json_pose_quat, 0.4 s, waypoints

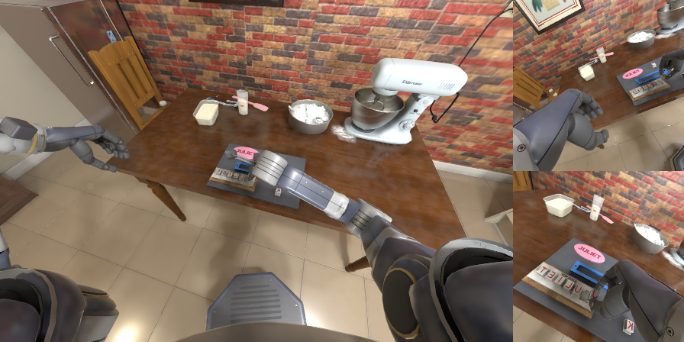R 496 -8 86, 8 29 -95, 96 -28 -1, 8, tips 15 29 124, 16 59 125, 7 44 64, -10 41 57, -22 42 52. L 429 345 261, -3 -26 -97, -97 25 -3, 30, tips 15 -24 124, 21 -69 125, 4 -69 125, -12 -70 122, -28 -72 109. Base. Camera 109 -3 602, 61 -4 -79, -6 -100 0
{"right": {"position": [0.496, -0.008, 0.086], "rotation": [0.095, -0.790, -0.593, -0.121], "gripper": 0.008, "thumb": [0.015, 0.029, 0.124], "index": [0.016, 0.059, 0.125], "middle": [0.007, 0.044, 0.064], "ring": [-0.010, 0.041, 0.057], "little": [-0.022, 0.042, 0.052]}, "left": {"position": [0.429, 0.345, 0.261], "rotation": [0.093, 0.603, -0.787, 0.092], "gripper": 0.030, "thumb": [0.015, -0.024, 0.124], "index": [0.021, -0.069, 0.125], "middle": [0.004, -0.069, 0.125], "ring": [-0.012, -0.070, 0.122], "little": [-0.028, -0.072, 0.109]}, "base": [0.000, 0.000, 0.000]}

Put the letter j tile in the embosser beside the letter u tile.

{"right": {"position": [0.505, 0.005, 0.060], "rotation": [0.091, -0.808, -0.568, -0.130], "gripper": 0.000, "thumb": [0.016, 0.043, 0.120], "index": [0.018, 0.046, 0.120], "middle": [0.007, 0.046, 0.063], "ring": [-0.010, 0.044, 0.055], "little": [-0.021, 0.041, 0.052]}, "left": {"position": [0.428, 0.345, 0.261], "index": [0.021, -0.070, 0.125], "ring": [-0.012, -0.071, 0.122], "little": [-0.027, -0.072, 0.109]}}
